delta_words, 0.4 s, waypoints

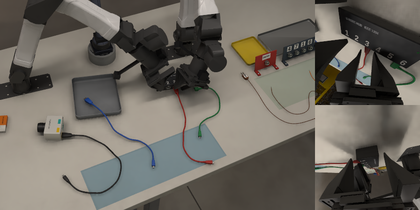R 59 1032 921, 60 79 15, -24 0 97, 75. L 135 1032 899, -34 87 -35, 87 43 24, 29. Camera 1063, 5 78 62, 100 -6 0

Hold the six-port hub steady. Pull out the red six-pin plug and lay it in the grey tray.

R right 3 down 4 away 1 tipaway 0 close 35 L left 5 down 11 ccw 1
